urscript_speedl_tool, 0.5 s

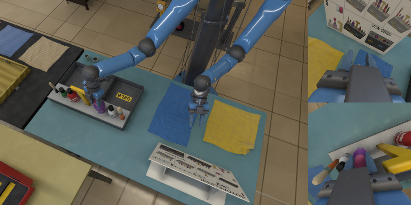R -298 914 461, -12 98 -18, -83 0 55, 35. L 234 904 338, -4 75 -67, -100 0 7, 41. Base. Camera 1911, 2 89 45, 100 -2 0

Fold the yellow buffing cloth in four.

speedl(in_tool([-0.001, 0.000, -0.001, 0.00, 0.00, 0.02]), a=5) # right
rq_move(124) # right
speedl(in_tool([0.084, -0.060, -0.081, -0.18, -0.05, 0.37]), a=5) # left
rq_move(143) # left
set_base([0.000, 0.000, 0.000])
